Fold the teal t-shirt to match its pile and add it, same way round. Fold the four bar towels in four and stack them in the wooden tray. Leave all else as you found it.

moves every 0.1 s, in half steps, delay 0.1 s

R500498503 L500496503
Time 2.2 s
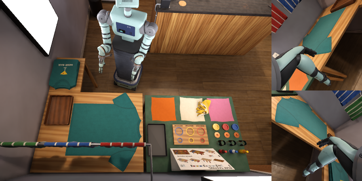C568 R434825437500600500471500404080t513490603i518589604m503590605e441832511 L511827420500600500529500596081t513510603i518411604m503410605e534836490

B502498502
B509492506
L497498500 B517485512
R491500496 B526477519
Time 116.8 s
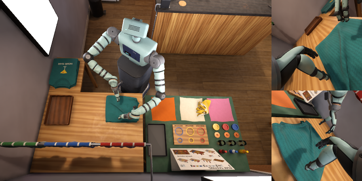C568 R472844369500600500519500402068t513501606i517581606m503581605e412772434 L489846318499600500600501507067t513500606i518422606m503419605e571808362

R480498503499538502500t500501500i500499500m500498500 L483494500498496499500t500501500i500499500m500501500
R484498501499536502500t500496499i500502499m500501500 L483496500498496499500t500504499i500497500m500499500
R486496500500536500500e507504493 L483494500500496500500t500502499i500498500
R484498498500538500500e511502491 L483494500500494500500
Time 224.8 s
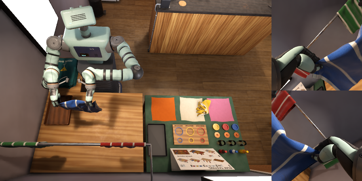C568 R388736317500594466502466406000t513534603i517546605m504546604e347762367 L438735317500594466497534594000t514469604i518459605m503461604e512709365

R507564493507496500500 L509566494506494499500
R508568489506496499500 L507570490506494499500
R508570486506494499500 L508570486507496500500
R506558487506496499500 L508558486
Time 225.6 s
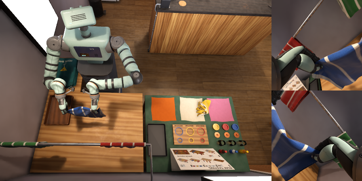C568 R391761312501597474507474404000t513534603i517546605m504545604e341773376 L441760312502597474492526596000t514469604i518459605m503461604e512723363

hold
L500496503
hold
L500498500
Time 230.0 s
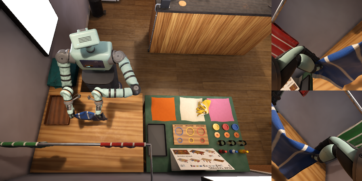C568 R391796312502597474507474404000t513534603i517546605m504545604e359819377 L441795312502597474492526596000t514469604i518459605m503461604e513767359

hold
hold
hold
hold
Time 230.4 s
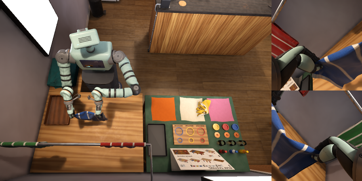C568 R391796312502597474507474404000t513534603i517546605m504545604e359819377 L441795312502597474492526596000t514469604i518459605m503461604e513767359

hold
R502498501 L500498503
R507498490498496499500e477492491 L506500499498496499500
R513500478496492499500e468484487 L512500496496492499500
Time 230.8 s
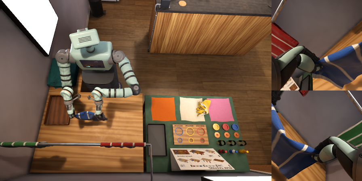C568 R392796312502597474508474404000t513534603i517546605m504545604e359819377 L442796312502597474492526596000t514469604i518459605m503461604e513767359

R520504465494488498500 L519504494496488499500
R527504455492484497500 L526506491494484498500
R533506450492482497500 L529508491492482497500
R533508450492482497500 L529510491492482497500
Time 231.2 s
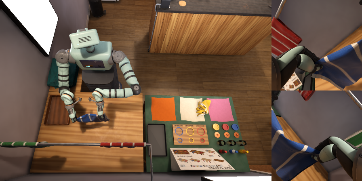C568 R397797303506595470517470406000t513534603i517546605m504545604e353815374 L446797310506595470482530594000t514469604i518459605m503461604e513767359

R532510452492482497500 L527512490494482498500
R532510452491482499500 L525510489494482498500
R534510453491480499500 L525510489492482497500
R534510453491480496500 L525512489492482497500
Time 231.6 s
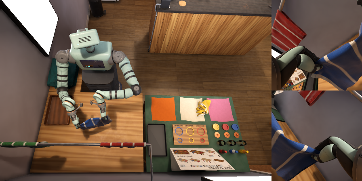C568 R406800290512593466531464412000t513534603i517546605m504545604e352810370 L453800306512593466469536588000t514469604i518459605m503461604e514770359

R534512453491482496500 L524512487492484497500
R535512454491482496500 L524514487492484497500
R537514455492482494500 L522516486492482497500
R536516457493484495500 L520516485492482494500
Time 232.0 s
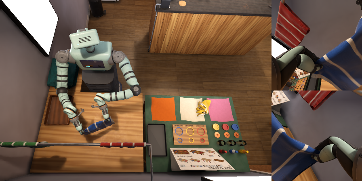C568 R414804279519591463541458419000t513534603i517545605m504545604e354805366 L459804303519591463458541581000t514469604i518460605m503461604e513772359

R536516457492484494500 L522516483492484494500
R536516457492482494500 L522518483493484495500
R537518458492482494500 L520518485493482495500
R539520459492482494500 L520518485493482495500
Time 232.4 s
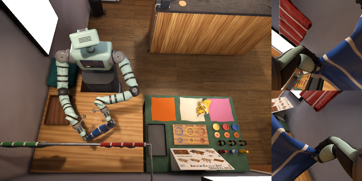C568 R421807270526589462549454426000t513534603i517545605m504545604e358801363 L464808299526589462451546574000t514469604i518460605m503461604e511775359

R539522459493482495500 L519520484493484495500
R536520459492484497500 L517520483492484494500
R529514469492488497500 L515516486492488497500
R521510481495490497500 L510510493494492498500
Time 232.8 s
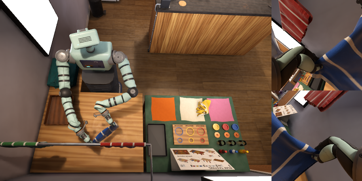C568 R429813260534586461556449435000t513534603i517545605m504545604e368791358 L468813294534586461444552565000t514469604i518460605m503461604e508779359

R513504495 L504504498
L500498503500498500500
hold
hold
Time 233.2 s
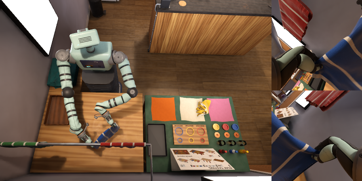C568 R432814258536585461557447438000t513534603i517545605m504545604e376784357 L470814293536585461442553562000t514469604i518460605m503461604e507781359

hold
R498496506
L498498503
hold
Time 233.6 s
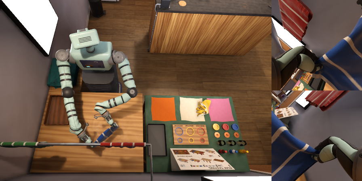C568 R432814258536585461557447438000t513534603i517545605m504545604e376784357 L469814293536585461442553562000t514469604i518460605m503461604e507781359

L498496503
hold
hold
hold
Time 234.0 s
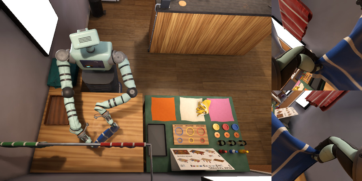C568 R432814258536585461557447438000t513534603i517545605m504545604e376784357 L469814293536585461442553562000t514469604i518460605m503461604e507781359

R493504510 L494504508
R488514516 L489514512
R484522523 L483524520
R478526528 L479528527
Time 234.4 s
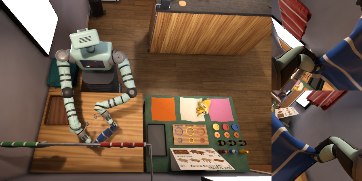C568 R430817259536585461557447438000t513534603i517545605m504545604e374787357 L468817295536585461442553562000t514469604i518460605m503461604e506782359

R474526530 L475526529e481546509
R471524534e453542518 L472524529e478558517
R472520536 L470522532e476562520
R471518538 L470518535e474560523
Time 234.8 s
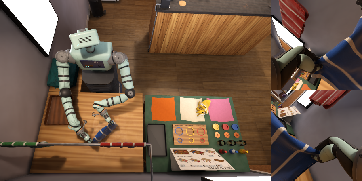C568 R425823265536585461557447438000t513534603i517545605m504545604e365798361 L462823300536585461442552562000t514469604i518460605m503461604e502793361

R472520536 L470520535e471558526
R473518535 L471520534e470552528
R472522532 L472522532e473548528
R474524530 L475524531500500500500e474542526
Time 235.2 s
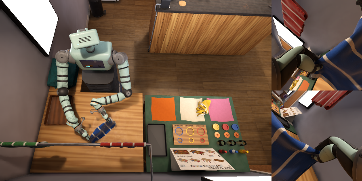C568 R418828272536585461557447438000t513534603i517545605m504545604e355806367 L456829307536585462442552562000t514469604i518460605m503461604e496806367

R475526529502500501500 L475528531e474538526
R478526528 L475528529502500501500e474534526
R478528528502500501500 L476528527e474530526
R476528530 L476528530e477528525
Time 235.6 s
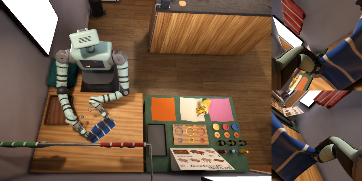C568 R413835278535585462558448437000t513534603i517545605m504545604e349812372 L450835313535586462441551563000t514469604i518460605m503461604e490816374

R478528528 L476528530e477526525
R478530528502500501500 L476530527502502501500e477526525
R478530528 L476530527e477522525
R479530527502498501500 L478530528e477520525
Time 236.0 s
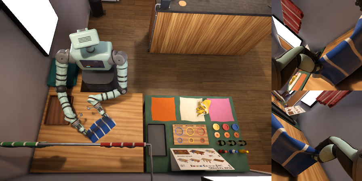C568 R407842284535586462558449436000t513534603i517545605m504545604e345817378 L445842319534586463442551564000t514469604i518460605m503461604e485822380

R479530527 L479530527500500503500e477518525
R478530528502500501500 L479530527e477518525
R479532527 L479532527502500501500e477518525
R480532525500500503500 L479532527502500501500e477516525
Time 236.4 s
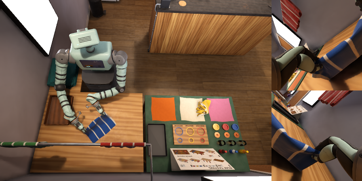C568 R402849290534586463558450436000t513534603i517545605m504545604e340820384 L440850325534587463441550564000t514469604i518460605m503461604e480827386

R480532525500500503500 L480532525
R481532526502500501500 L480534525500500503500
R481534526503500502500 L480532525
R480532525 L481532526503500502500
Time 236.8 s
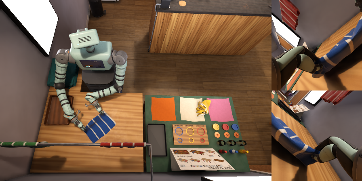C568 R398857295533587464559451436000t513534603i517545605m504545604e337823389 L435858330533587464441549564000t514469604i518460605m503461604e475830391

R479530527 L479530527
R479528527502500501500 L479528527
R478526528 L478526528500500503500e481500506
R478524528 L478524528e483496500
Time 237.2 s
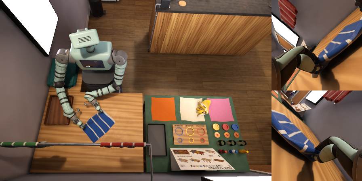C568 R392866301532588465559452435000t513534603i517545605m504545604e333825395 L429866336532588465440547565000t514469604i518460605m503461604e470831395

R481516523 L480518525e483498503
R486510520 L486510520
R495504511 L495504511
R499498504
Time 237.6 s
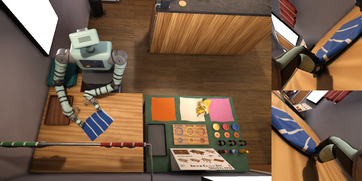C568 R388869305532588465559452435000t513534603i517545605m504545604e331826399 L425869340532588465440547565000t514469604i518460605m503461604e467831396

hold
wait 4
L504498501
hold
hold
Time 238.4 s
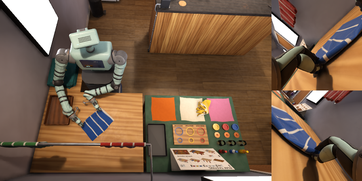C568 R388869305532588465559453435000t513534603i517545605m504545604e331826399 L426869340532588465440547565000t514469604i518460605m503461604e467831396

hold
R503496500 L503496500
R504496498t501509496i500494497m500498499 Lt500487496i498509496m501501499
R506496499t501501499i501500499m500502500 L506496499t500496499i499499499m500494500
R506494499t500495501i501504501m500505501 L506496499t499499500i500494500m500492500
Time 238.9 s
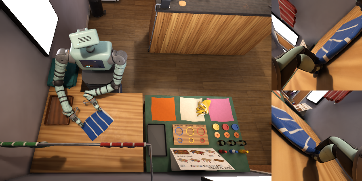C568 R388869304532588465559453435000t513534603i517546604m504546604e331826399 L426869340532588465440547565000t513469604i517459605m503460604e468831396

Rt500491501i501507501m500507501 L504494498t500506501i501487501m500487501
R504494501t500493501i500506501m500505501 L504494498t500503501i500493500m500493501
R506494499t500493500i500506500m500505500 L506496499t500507501i500492500m500492501
R506494499t500497500i500503500m500502500 L506496499t500502500i500498500m500498500
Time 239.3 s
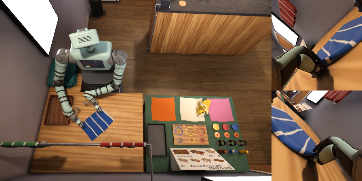C568 R389868304532588465559453435014t513526604i518553605m504553605e331826398 L427868339532588465440547565012t513473605i518448605m503448605e468831396

R506494499t500495500i500504500m500504500 L506494499t500506500i500495500m500494500
R504492498t500497500 L504494498t500502500i500499500m500499500
R504494498t500495500i500505500m500505500 L504496498t500506500i500495500m500494500
R504494498
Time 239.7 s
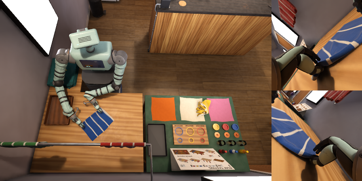C568 R390868303532588465560453435022t512522604i518557605m504557605e332826397 L427868338532588465440547565020t513476605i518445605m503444605e469831395

L504496501
R503496502
Li500499500
hold
hold
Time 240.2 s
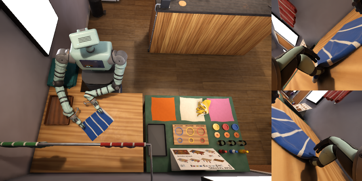C568 R390867303532588465560453435028t512519604i518560605m504560605e332826397 L428868338532588465440547565028t513481605i518441605m503440605e469831395

R497496508t500499500i500501500m500501500 L495496507t500501500i500499500
R491496513t500497500i500502500m500503500 L491496513502500501500t500502500i500498500m500498500
R486494520500500503500i500502500 L486496520t500503500i500497500
R481494523502500504500t500497500i500502500m500503500 L481494523502500501500i500498500
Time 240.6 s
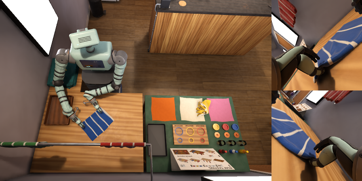C568 R388867305531588465560453435032t512517604i518562605m504562605e330826399 L426868340531589466440546565031t512482605i518439606m503439605e467831397

R480490525505500503500 L480490525505500503500t500502500i500498500m500498500
R480486525507500505500i500502500 L480488525505500506500t500502500
R486482520507500505500 L483484520505500506500
R494478513505500506500t501499501m500501500 L492480514505500506500t500502500i500499500m500499500
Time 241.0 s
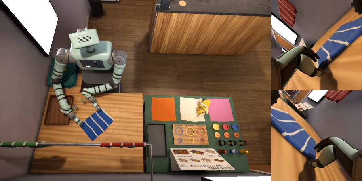C568 R384866310529590469561457433035t512516604i518563605m504564605e326825402 L421866345529591469438542567035t512484605i518437606m503437605e465832400

R498476506507498507500 L498476506507500507500
R502472501509498509500t500499500i500501500m500501500 L502472501509500509500i500499500m500499500
R503468500509500509500t500499500 L503468500509500509500e502500497
R503466500509502509500i500501500m500501500 L504466501510500507500t500501500i500499500m500499500e502498494
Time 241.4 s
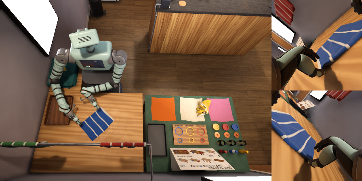C568 R383861311524594474564465431037t513515605i518564605m504565605e323823401 L420861346523594475436534569037t512486605i518436606m503436605e464833402

R504462501509500509500t500499500 L504464501510500507500e499498494
R504460501509500509500t500499500 L503462500507500507500i500499500m501499500e498496496
R503466500508500506500 L503474500e497498498
R503472500505500503500 L502488501502500501500m500499500e497498498
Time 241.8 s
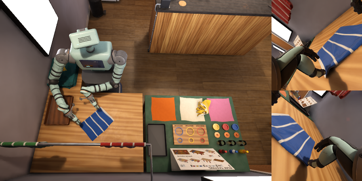C568 R383853310518597481565474429039t513513605i518565605m504565605e322819397 L421853346518596480435526571039t512486605i518435606m504435605e464832401

hold
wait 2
R503496502
Ri500501500 L503498500t501501500
R502494504502506501500 L509496491500506500500
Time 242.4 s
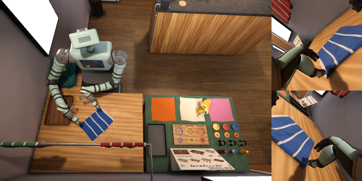C568 R383851310517597482565475429039t513513605i518565605m504565605e321818396 L421853346518597481435526571039t512486605i518435606m503434605e464832401

R503492507503514502500t500499500m500501500 L516492482502514501500i500499500
R506490509503520502500 L525490471503520502500t500501500
R506490509503526502500t500499500i500501500m500501500 L531490463506526502500t500501500i500499500m500499500e565482446
R506490509503530502500 L532490459506530502500e572472440
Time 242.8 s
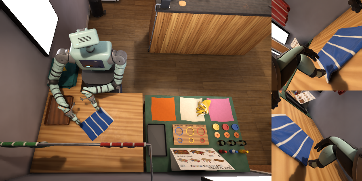C568 R383850311514597482559477422040t512513605i518566605m504566605e323820397 L423852341515597481441525577041t513487605i518434606m503434605e471831395

R507490510503532502500t500499500m500501500 L530490458503530502500t500501500i500499500e575462436
R509492511504530501500 L528490461503530502500e575452436
R509494511506530502500t500499500i500501500m500501500 L527492462506530502500t500501500i500499500m500499500e572444440
R509494511505530503500 L522494462506530502500
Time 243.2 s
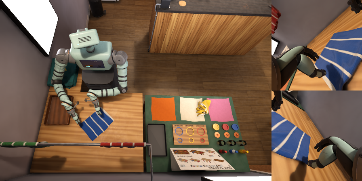C568 R384849313509598483539480410042t512512605i518566605m504567605e329825400 L429851332510598481461521589042t513488605i518433606m503433605e488823382

R509496511503530502500t500499500i500501500m500501500 L518494464506530502500t500501500i500499500m500499500
R509496511503530502500 L515496464506530502500t500501500
R509496511505530503500 L510496465505530503500
R510498510506530502500 L506496467506530502500
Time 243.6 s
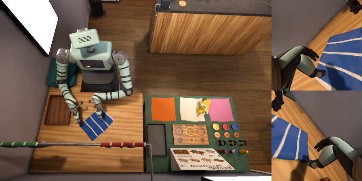C568 R386848315504599484518484403043t512511605i518567605m504568605e338830402 L433850324505599484482517597044t513489605i518433605m503432605e500811372

R512498511504530501500 L503496468506530499500e526452474
R514500512504530501500 L502498467506530499500
R515502510506530499500e544508500 L499502467506530499500
R517506510504530498500e533502492 L500504468504530501500
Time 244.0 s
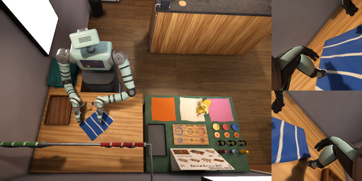C568 R389849318500599489492489401044t512511605i518567605m504568605e351834403 L434851315502599487508512599044t513489605i518432605m503432605e506799366

R519508511504530498500e528500488 L501506471506530499500
R521508512506530499500e531498488 L501508471506530499500
R522508511506530499500e534496487 L499508470506530499500
R525512510504530498500e535496488 L499510470506530499500
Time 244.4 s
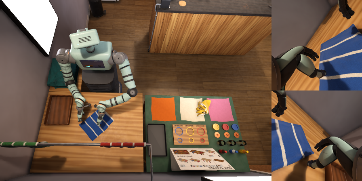C568 R392851319500600492472492404044t512511605i518567605m504568605e356834401 L434853309501600491528509596044t513489605i518432605m503432605e508795364

R526514511504530498500e535496488 L500512473506530499500
R526514511506530499500e540496489 L499512474506530499500
R527516510506530499500e547496492 L499516474506530499500
R527518510504530498500e548494495 L499516474504530498500
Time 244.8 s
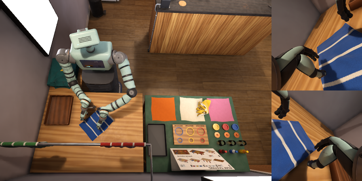C568 R399855322499600496448497415044t512511605i518567605m504568605e367834399 L434857302500600496552503585044t513489605i518432605m503432605e505789361

R529518511504530498500e542492493 L499516477504530498500
R525514510504524498500e531490490 L498512482504524498500
R517510507503516500500e523492492 L499508487501518498500
L498502496500510500500
